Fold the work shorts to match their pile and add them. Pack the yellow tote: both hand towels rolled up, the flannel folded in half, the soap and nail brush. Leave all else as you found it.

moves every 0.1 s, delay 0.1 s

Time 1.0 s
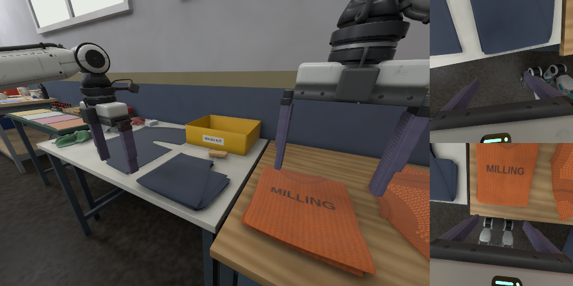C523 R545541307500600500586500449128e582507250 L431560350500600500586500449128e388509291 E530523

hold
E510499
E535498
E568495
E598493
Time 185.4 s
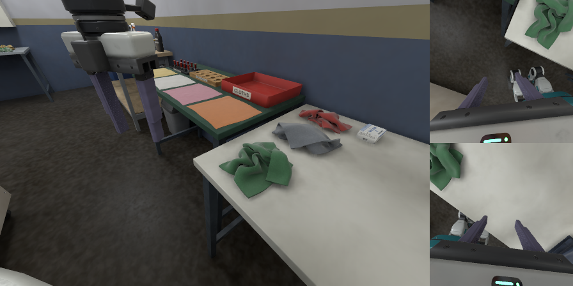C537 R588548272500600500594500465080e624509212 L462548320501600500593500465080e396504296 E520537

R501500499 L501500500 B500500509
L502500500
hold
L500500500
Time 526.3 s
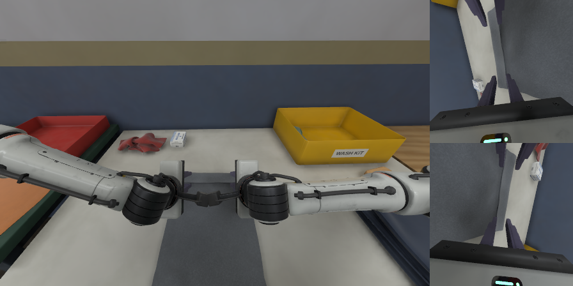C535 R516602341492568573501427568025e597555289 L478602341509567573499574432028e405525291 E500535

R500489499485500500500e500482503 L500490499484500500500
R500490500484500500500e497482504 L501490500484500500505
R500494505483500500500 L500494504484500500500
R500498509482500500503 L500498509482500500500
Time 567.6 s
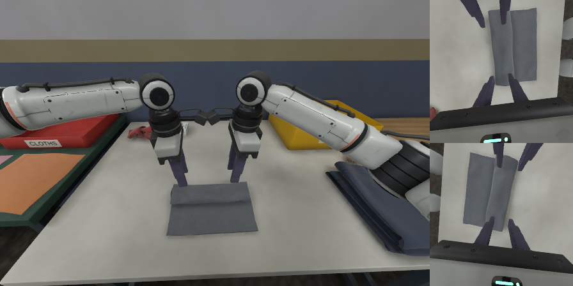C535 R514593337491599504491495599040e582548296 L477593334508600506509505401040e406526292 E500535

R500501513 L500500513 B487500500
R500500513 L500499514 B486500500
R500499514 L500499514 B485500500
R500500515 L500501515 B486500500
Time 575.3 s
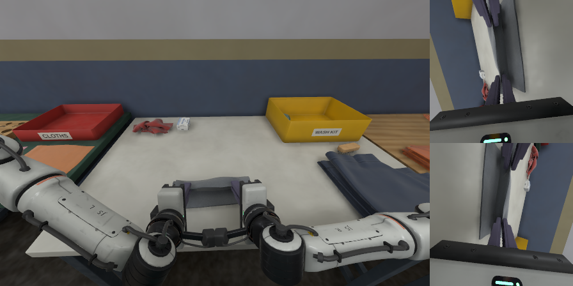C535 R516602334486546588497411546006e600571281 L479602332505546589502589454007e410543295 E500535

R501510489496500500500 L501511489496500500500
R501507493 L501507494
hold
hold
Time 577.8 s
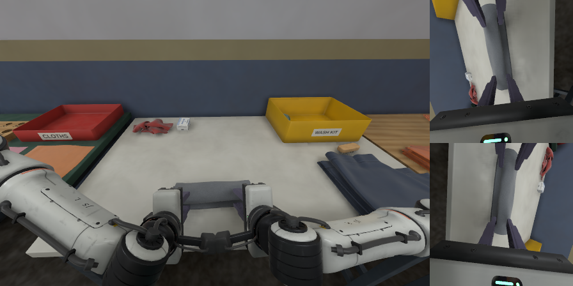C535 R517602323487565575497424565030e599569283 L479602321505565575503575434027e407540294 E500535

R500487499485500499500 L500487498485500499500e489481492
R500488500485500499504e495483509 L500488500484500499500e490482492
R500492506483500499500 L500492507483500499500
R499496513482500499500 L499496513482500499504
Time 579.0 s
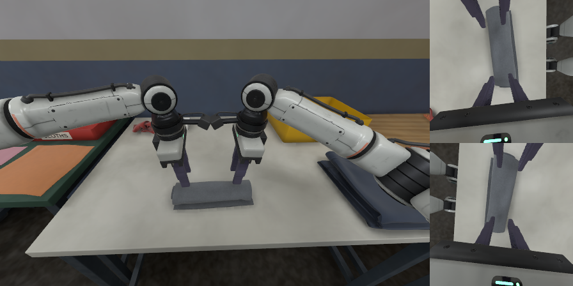C535 R516593336491599507495493600038e584550295 L479593334508599508506507400040e407531293 E500535

hold
hold
hold
R500500500501500500497 L500500501
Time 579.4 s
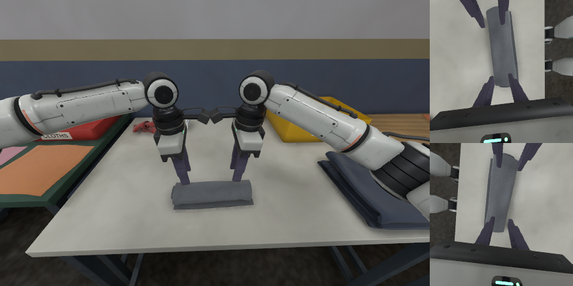C535 R516593337491599504494496600043e582549296 L479593335509599505505505400040e408531294 E500535

hold
hold
R500500500500500500507
hold
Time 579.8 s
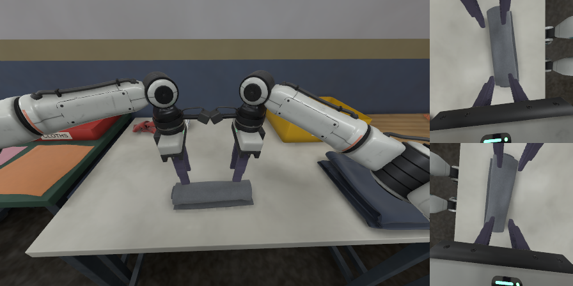C535 R516593337491599505494495600040e583549296 L479593335509599505506505400040e408531294 E500535

hold
R516490492500501500500e518489495 L505501499499501498514
R532481484501501500505e536482488 L511503497499501497527
R539477481502501501500e543477483 L514503496499501497500
R538477480501501501500e539481481 L514503497499501496540
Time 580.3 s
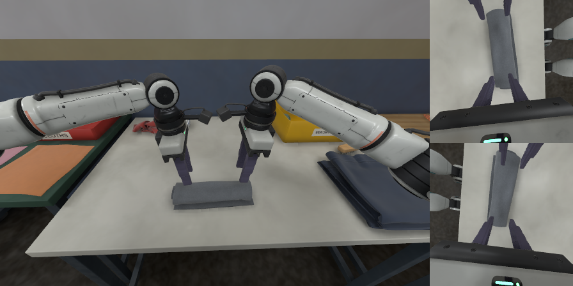C535 R523589334491599506495494600045e590545293 L481594335511599504505504400040e409532294 E500535

R537477480501502500500e534486480 L513503498498500496529
R537477480501502500505e533482477 L513502498498500496521
R539477481e533482474 L513503497498501496500
R539477480500501500500 L512503497499501496503
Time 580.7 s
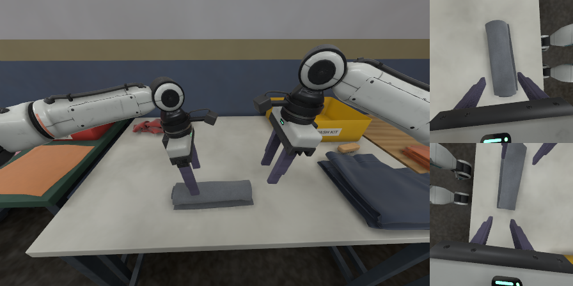C535 R539579325490599509498490600050e607537284 L487594334517599502504501400095e411534295 E500535

R537481479501501500500 L511505498500500497500
R537485477501501500500 L509507499500500498504
R538485477501501499500 L509507499500500498500
R537485477501501499500 L509507499500500498504
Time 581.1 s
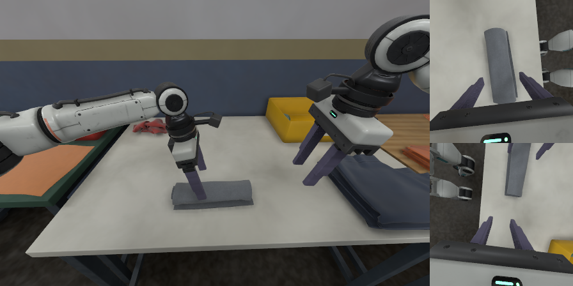C535 R555570316489599511499488599050e620535271 L492597333521598501503500400102e412536296 E500535

R537486477501501500500 L508507499500500498500
R537486477501501500500 L508507500500500498504
R537486476 L509507500500500498500
R534487478501501499500 L508507499500500498500
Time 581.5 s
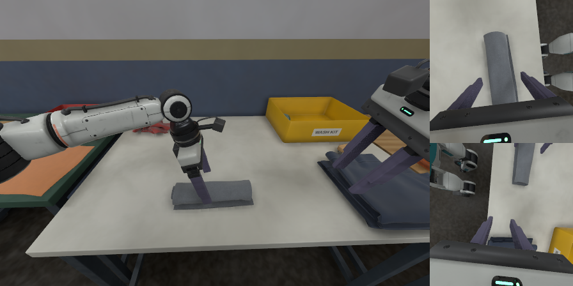C535 R571564306490598514501486599050e629535256 L495600332524597500504500400110e413538297 E500535

R522492487 L505509500
L501511500e500503500
R500500501499500500500 L499512500e499503500
L499512500e498504499
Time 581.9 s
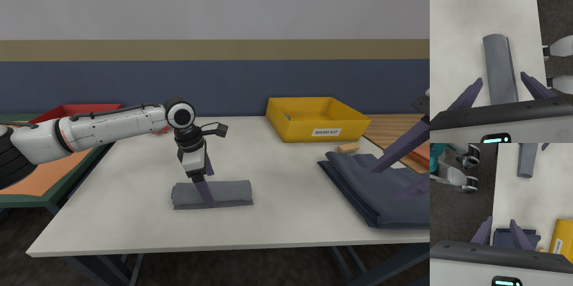C535 R581560300490598516502484599050e633535246 L498604332526597500503499400110e414541297 E500535

L500512500
R500500500 L500511500
L500512500
L500511500
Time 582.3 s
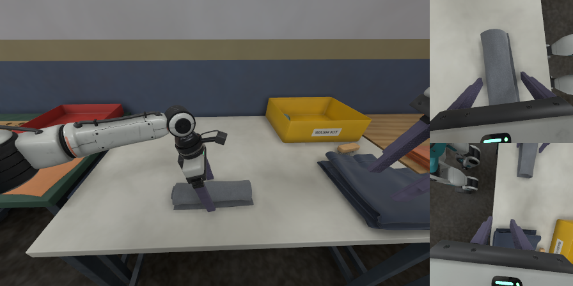C535 R581560300490598515502485599050e633535246 L497609332526597500504499400110e414543297 E500535

L500507500
hold
hold
L500501500500500500488
L500501500500500500479
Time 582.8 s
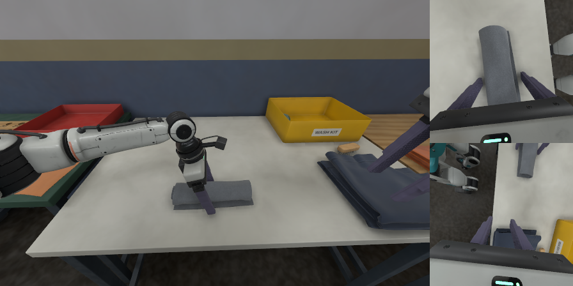C535 R581560300490598515502485599050e633535246 L497612332526597501504500400110e414544297 E500535

hold
hold
hold
hold
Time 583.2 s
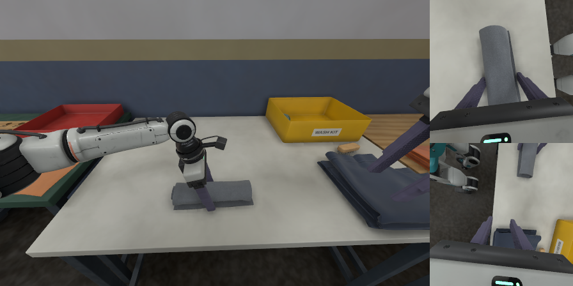C535 R581560300490598515502485599050e633535246 L497612332526597501504500400090e414544297 E500535

hold
hold
hold
L500501500500500500490
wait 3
L501501500500500500490
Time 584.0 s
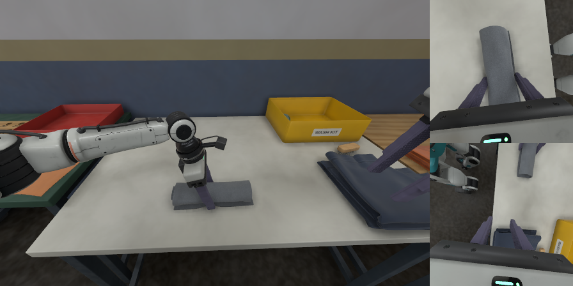C535 R581560300490598515502485599050e633535246 L497612332526597501504500400080e414544297 E500535

L501501500500500500490
hold
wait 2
L500501500500500499492
hold
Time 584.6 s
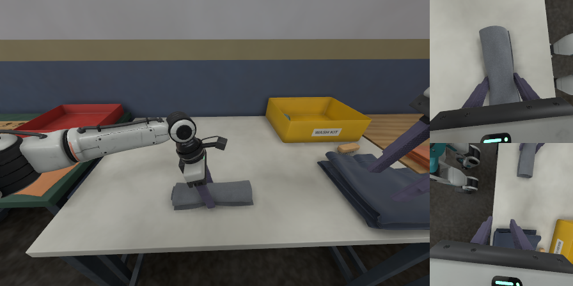C535 R581560300490598515502485599050e633535246 L497612332525597501504500400070e414544297 E500535

hold
hold
hold
hold
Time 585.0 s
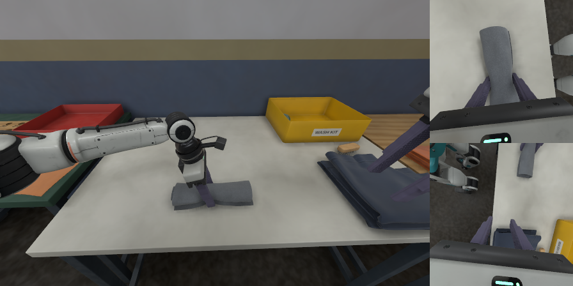C535 R581560300490598515502485599050e633535246 L497612332526597501504500400062e413544297 E500535

L500501500500500500490
L500501500500500500490
hold
hold
L500501500500500500492
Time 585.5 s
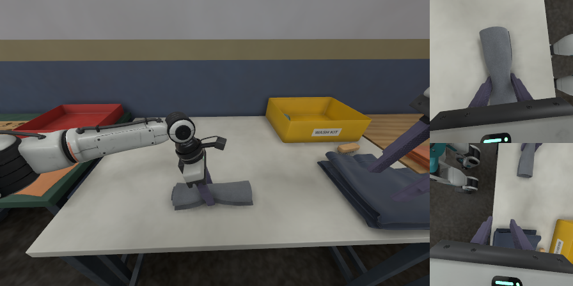C535 R581560300490598515502485599050e633535246 L497612332526597501504500400052e413544297 E500535

hold
hold
hold
L501501500500500500490
L501501500500500500490
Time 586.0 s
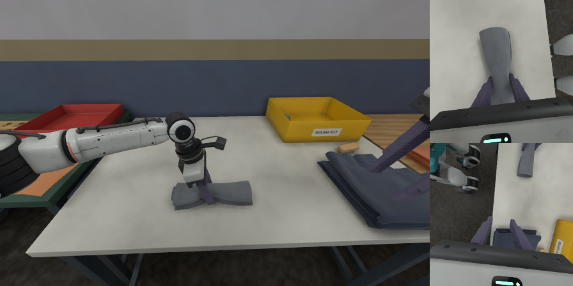C535 R581560300490598515502485599050e633535246 L497612332526597501504500400044e413544297 E500535

hold
hold
L500501500500500500492
hold
L501501500500500500492
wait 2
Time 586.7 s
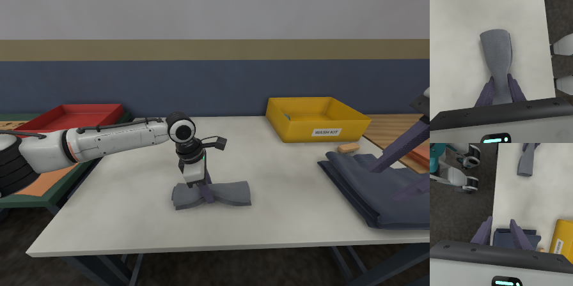C535 R581560300490598515502485599050e633535246 L498612332526597501504500400029e414544297 E500535

hold
L500501501500500500490
hold
hold
